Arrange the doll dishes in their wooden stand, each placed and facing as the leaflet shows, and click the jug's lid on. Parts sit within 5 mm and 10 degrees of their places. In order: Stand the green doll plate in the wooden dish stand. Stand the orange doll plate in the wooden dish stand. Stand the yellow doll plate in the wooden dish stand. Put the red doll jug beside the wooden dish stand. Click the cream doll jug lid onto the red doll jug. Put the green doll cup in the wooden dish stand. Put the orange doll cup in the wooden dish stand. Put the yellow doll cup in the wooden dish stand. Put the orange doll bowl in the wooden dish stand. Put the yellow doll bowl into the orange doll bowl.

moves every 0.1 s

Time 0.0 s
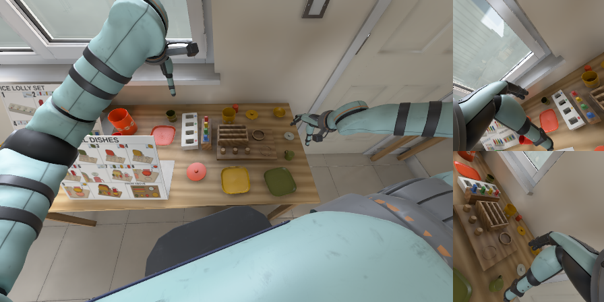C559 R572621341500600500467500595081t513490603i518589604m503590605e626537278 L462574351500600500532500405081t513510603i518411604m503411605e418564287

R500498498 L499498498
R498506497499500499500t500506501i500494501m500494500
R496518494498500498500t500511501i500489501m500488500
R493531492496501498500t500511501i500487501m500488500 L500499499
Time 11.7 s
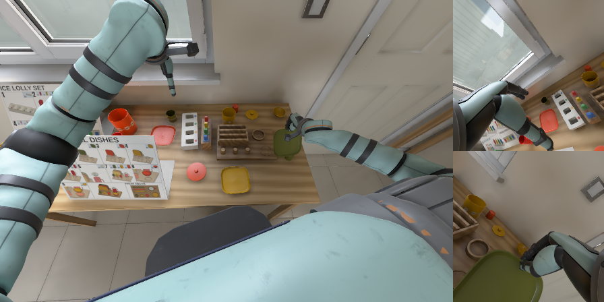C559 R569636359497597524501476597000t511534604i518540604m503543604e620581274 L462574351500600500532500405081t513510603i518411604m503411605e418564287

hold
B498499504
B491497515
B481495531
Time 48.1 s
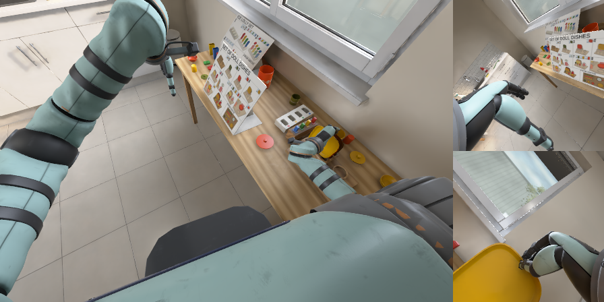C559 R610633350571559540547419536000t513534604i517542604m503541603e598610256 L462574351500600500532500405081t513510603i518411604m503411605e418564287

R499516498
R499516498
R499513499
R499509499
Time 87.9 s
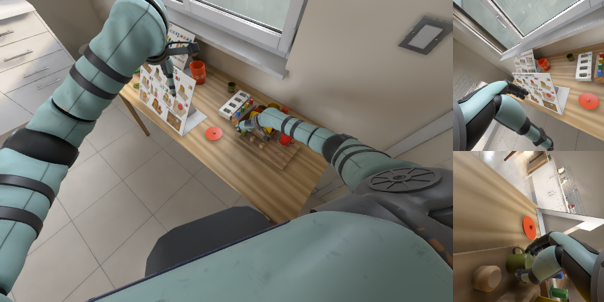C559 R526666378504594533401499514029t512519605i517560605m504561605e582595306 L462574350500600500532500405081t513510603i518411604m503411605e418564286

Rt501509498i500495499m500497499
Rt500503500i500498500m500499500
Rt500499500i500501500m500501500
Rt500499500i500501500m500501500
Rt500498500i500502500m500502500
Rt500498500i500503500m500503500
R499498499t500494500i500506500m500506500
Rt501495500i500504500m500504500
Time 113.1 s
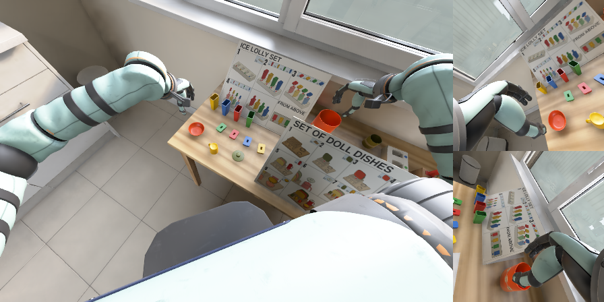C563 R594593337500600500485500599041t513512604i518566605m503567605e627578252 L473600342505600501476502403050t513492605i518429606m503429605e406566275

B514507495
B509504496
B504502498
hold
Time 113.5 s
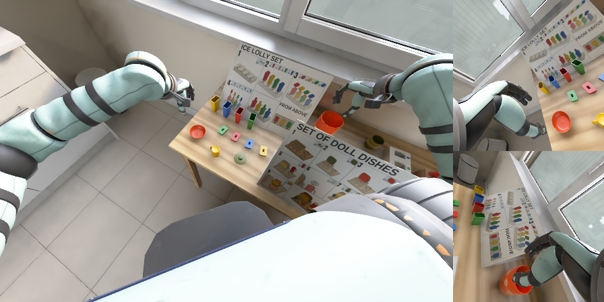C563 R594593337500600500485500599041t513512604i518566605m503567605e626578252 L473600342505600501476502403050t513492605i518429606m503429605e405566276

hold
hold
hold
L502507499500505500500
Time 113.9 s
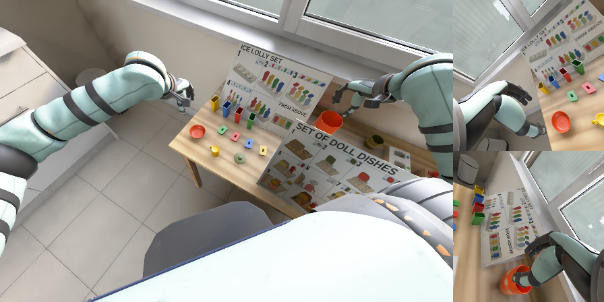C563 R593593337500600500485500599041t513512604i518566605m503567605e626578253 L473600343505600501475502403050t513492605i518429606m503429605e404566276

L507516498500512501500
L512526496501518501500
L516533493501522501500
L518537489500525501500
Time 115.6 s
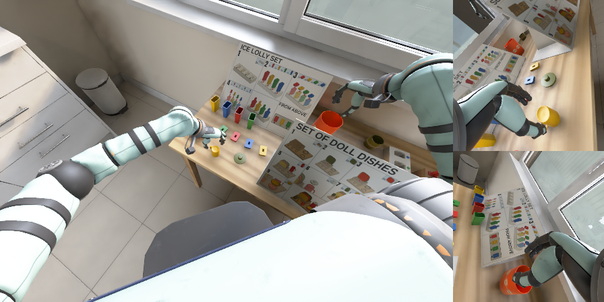C563 R593593337500600500485500599041t513512604i518566605m503567605e626578253 L494642330500600500406500465050t513492605i518429606m503429605e419586274

L500508498500510500500
L501509497500512500500t500499500i500501500m500501500
L501512497500511500500t500498500
L500514498500508500500t500494500i500504500m500503500
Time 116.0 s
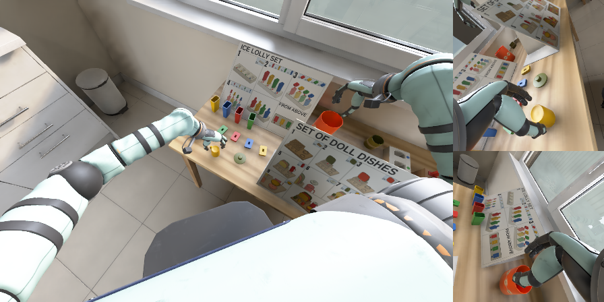C563 R593593337500600500485500599041t513512604i518566605m503567605e626578253 L494647329501600500402500480049t513491605i518430606m503430605e423588274

L499514499t500498500i500503500
L500512499t500497500
L499507498t500501500
hold
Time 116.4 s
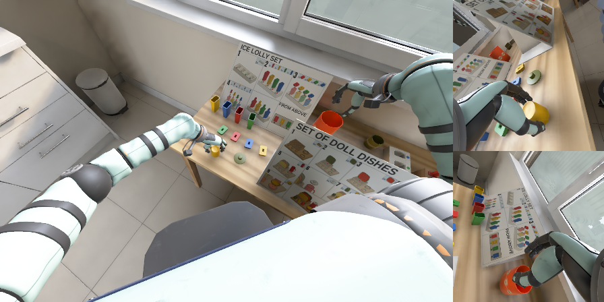C563 R593593337500600500485500599041t513512604i518566605m503567605e626578253 L494653329500600499401500484043t513488605i518432606m504432605e426590273

L500498499
Lt500497500i500503500m500503500
Lt500491500i500509500m500509500
Lt500489500i500511500m500511500
Lt500495499i500504499m500502499
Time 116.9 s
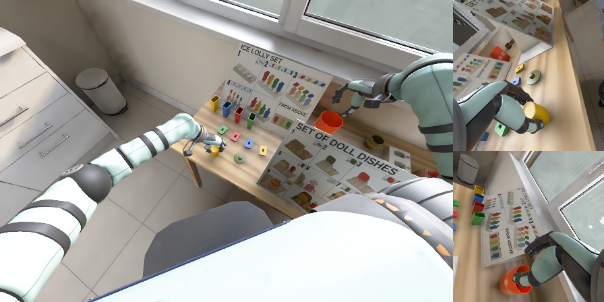C563 R593593337500600500485500599041t513512604i518566605m503567605e626578253 L494653329500600500401500484031t513483605i518439606m503439606e426590273

Lt500492498i500505498m500502499
Lt501487497i500506498m500503499
Lm500504499
Li499508499m500505499
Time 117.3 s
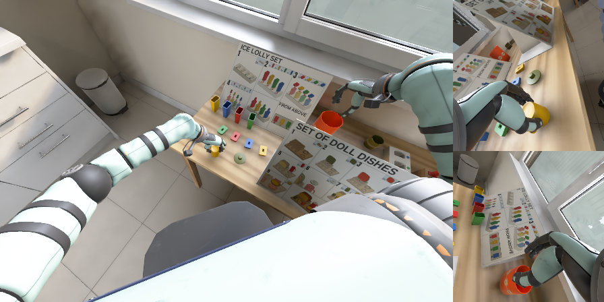C563 R593593337500600500485500599041t513512604i518566605m503567605e626578253 L494653329500600500401500484029t513481604i518440605m503439605e427590273

hold
hold
Lt501488497i500508498
R497498499 L499497499
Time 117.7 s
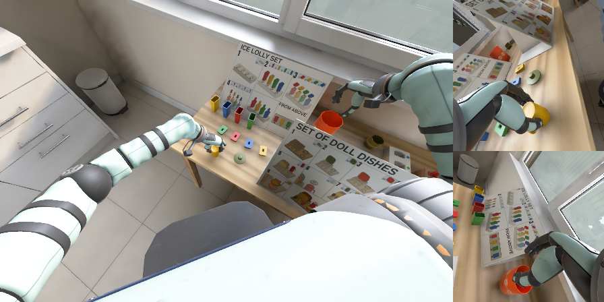C563 R593593337500600500485500599041t513512604i518566605m503567605e626578253 L494653329500600500401500484029t513481604i518440605m503439605e426590273

R487500503496503502500 L499488499
R473503508492507504500 L498480499501500500500
R460509514489509506500 L489481498501496500500
R452515516487511508500e495480549 L478485497500490500500
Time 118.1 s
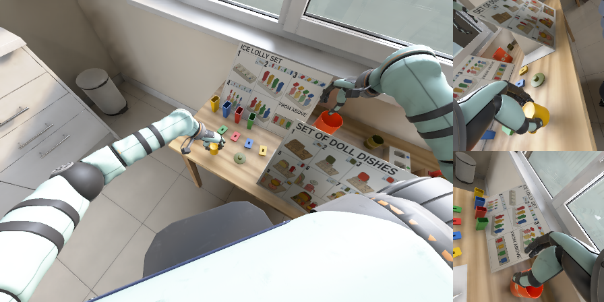C563 R582596341494599489494510599042t513512604i518566605m503567605e627571264 L492646329500600501402500481029t513481604i518441605m503440605e421588273

R449516516489512507500e488488550 L464488497500484500500
R448516516491510504500t500497500i500503500m500502500e481495551 L453488496500478500500
R447514517494508501500t500492500i500508500m500508500e473504552 L446487494500475500500
R445513517497508499500t500487500i500513500m500513500e464513552 L443487494500475499500
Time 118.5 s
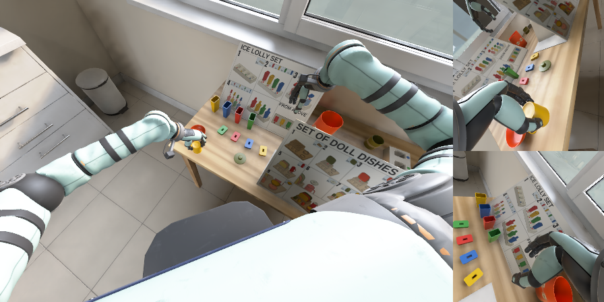C563 R560604348486596476508525596047t512510605i518569605m503569605e619567287 L473641327499600501412500452029t513481604i518441605m503440605e403585264

R443512517499507495500t500483500i500516500m500516500e455517551 L443488495499475499500
R441511518500505492500t500486499i500511500m500514500e446517550 L443489495499474500500
R440510519501504490500i500507500e439514547 L442488494499474500500
R440510518501503489500i500503499e434511542 L443488492499474500500
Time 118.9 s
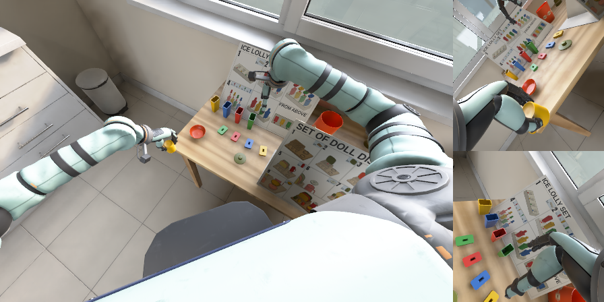C563 R536610357495597475520526595081t512493604i518586605m503587605e597574308 L448636325500600500438500422029t513481604i518441605m503440605e388582251

R439509517502502488500e429507535 L447488491500476500500
R439509515503503487500e426504527 L454490492500478500500
R439511512504503488500 L465494493500483501500
R440514509504504491500 L476499495500489501500
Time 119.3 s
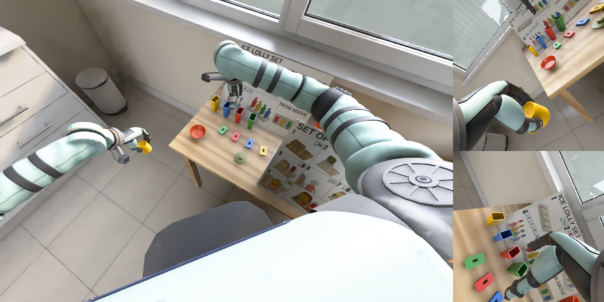C563 R514614364511596476528520594081t512491604i518584606m503588605e566575321 L429633323501600500464500407029t513481604i518441605m503440605e380578239

R441516503505505494500 L488499497500494500500
R444519495507506497500
R451523484511507504500
R458528474513508509500
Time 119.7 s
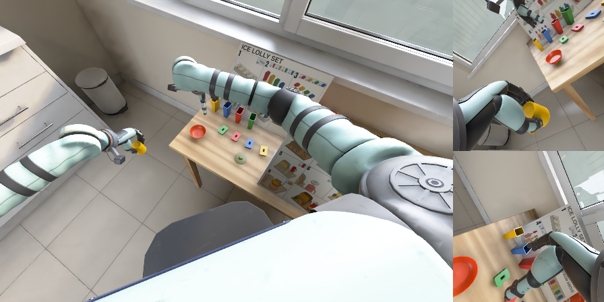C563 R487625364515598484539509592081t512491604i518584606m503588605e541577319 L425633322500600500472500404029t513481604i518441605m503440605e380578237

R467535471513507511500
R475538474511506510500
R485533483507504507500
R494526492 L501499500
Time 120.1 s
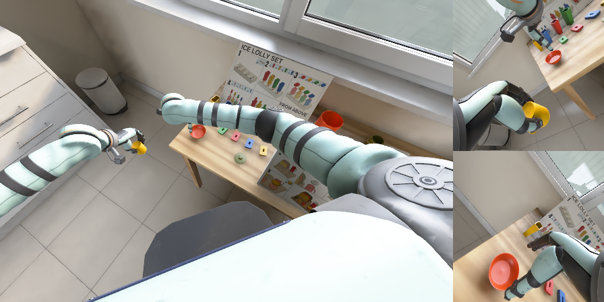C563 R475640354501600499547500588081t512491604i518584606m503588605e535586312 L425633322500600500472500404029t513481604i518441605m503440605e379578237

R499514497501500501500
R501504499501500501500
hold
hold
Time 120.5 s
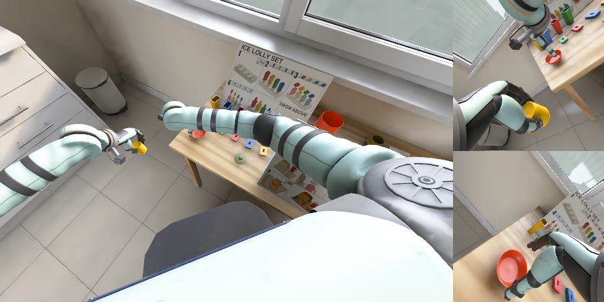C563 R474645354500600500548500588081t512491604i518584606m503588605e534588311 L425633322500600500472500404029t513481604i518441605m503440605e380578237

hold
R501498499
hold
L502498500
R502498499 L503498500
hold
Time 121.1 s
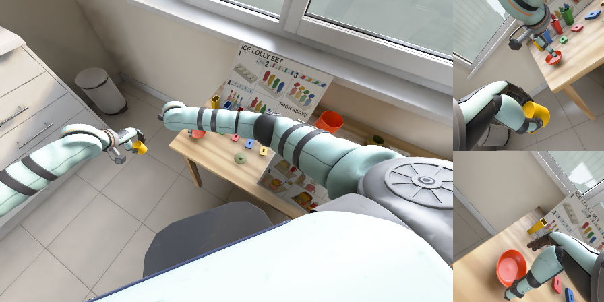C563 R474645354500600500548500588081t512491604i518584606m503588605e534588311 L425633322500600500472500404029t513481604i518441605m503440605e380578238

hold
hold
R501509501500501500500m500499500
R501520502500502500500t500501501i500502499m500498500
R501522501
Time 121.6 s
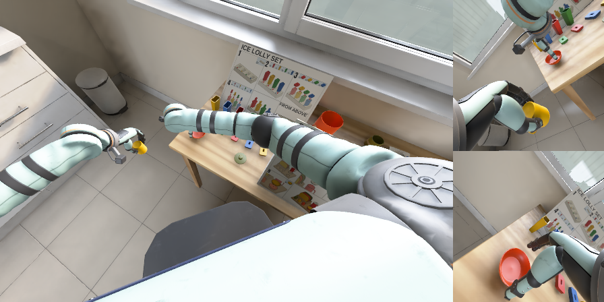C563 R474649354500600500549500587081t512491604i518583606m503587605e532588310 L425633322500600500472500404029t513481604i518441605m503440605e380578238

R501517499
R502509499
hold
hold
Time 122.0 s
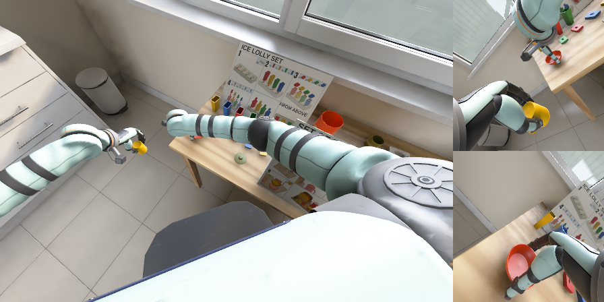C563 R474655354500600500549500587079t512492604i518582606m503586605e531589308 L425633322500600500472500404029t513481604i518441605m503440605e380578238

Rt500502500i500503499m500497500 Lm501505498
Rt500507500i500497499m500492500
Rt500511500i500493499m500490500
Rm500495500
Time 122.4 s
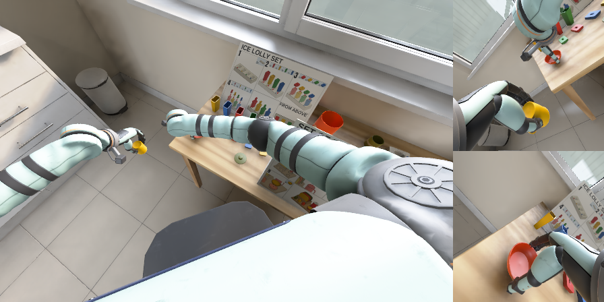C563 R474655354500600500549500587066t512499605i518578606m503578605e531589308 L425633322500600500472500404029t513482604i518441605m504440605e380578238

R501498499t500497500i500504500m501500500
Rt500501501i500501501m500499500
Rt501506502i500497501m500498500
hold
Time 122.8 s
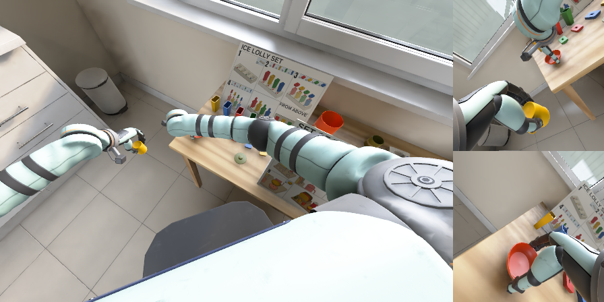C563 R474655354500600500549500587067t513499605i518580606m503578605e531589308 L425633322500600500472500404029t513482604i518441605m504440605e380578238

Rt500506501
Rm500498500
hold
hold
R501487499e501494505 L500490495501498500500
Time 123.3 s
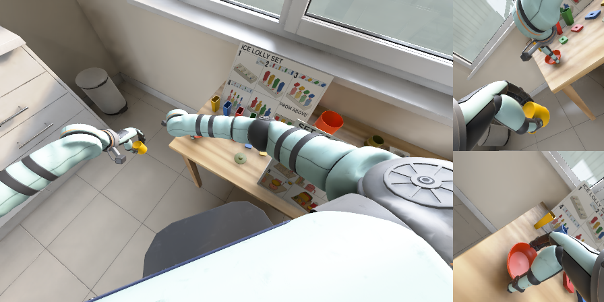C563 R474654354500600500549500587067t513499606i518580606m503578605e531589308 L425633322500600500472500404029t513482604i518441605m504440605e380578238

R501475499 L498483490502494500500
R502466501499500500500 L496488482503488501500
R504460505 L494498474504483501500
R510453513498501499500 L493505469505479501500
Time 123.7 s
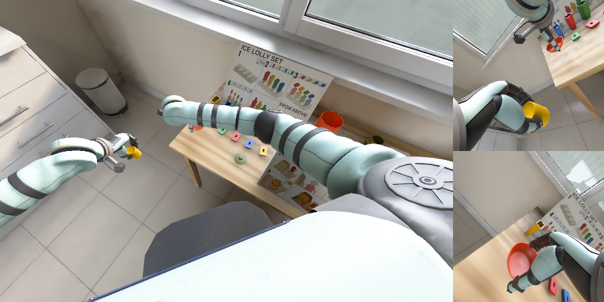C563 R475639356500600499549501587067t513499606i518580606m503578605e534586312 L422630313499600506492505400029t513482604i518441605m504440605e377579229

R516450522496502499500e509480517 L494509468505477501500
R521452531495503499500e509474518 L499502474505476501500
R526457536494504499500 L505493483504476501500
R531461538493503499500 L510484493503478501500
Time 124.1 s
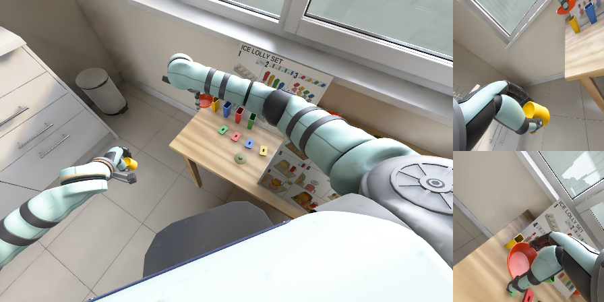C563 R483621368501600492553506585067t513500606i518580606m503578605e539576320 L422630304496599511524512404029t513482604i518441605m504440605e381588219

R535464535494502499500 L513478500502481500500
R540466522497500500500 L514477504501486500500
R544469506500498501500 L513479505501491500500
R546473490502495502500e554500503 L508487503500495501500
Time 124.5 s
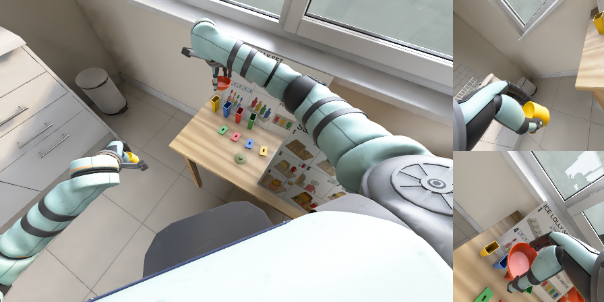C563 R502605377500599487552511585067t513500606i518580606m503578605e551570324 L427621305494599513545514412029t513482604i518441605m504440605e390598225

R546477476504493502500 L504495500500498501500
R545481465506492502500 L502498499
R543484458506492502500
R543486456506492503500
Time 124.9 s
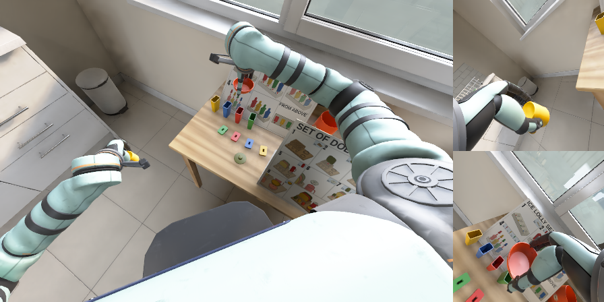C563 R519598365498600496542504591067t513500606i518580606m503578605e579570320 L427620305494599513546514412029t513482604i518441605m504440605e391599226

R544486457506493503500e559494474
R546484461504494502500t499505500e556489470 Le497497502
R547481466503496501500e554481466
R549477475e550473464
